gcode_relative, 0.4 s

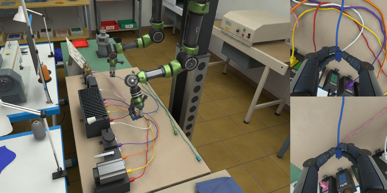R 360 -334 874, 8 8 -99, 48 87 11, 7, tips 0 -14 145, 12 9 146, -12 12 148. L 406 222 890, 7 -8 -99, -34 94 -10, 8, tips 0 12 144, 12 -12 146, -12 -13 147. Base. Camera 822 1160 1768, -37 -73 -58, -90 43 4

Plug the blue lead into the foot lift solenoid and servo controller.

T1 G91 G1 X45.8 Y-39.7 Z-4.3 A0.8 B-1.1 C16.4 S0.0
T2 G91 G1 X39.8 Y-98.5 Z-4.2 A-1.0 B-0.9 C-16.8 S0.0
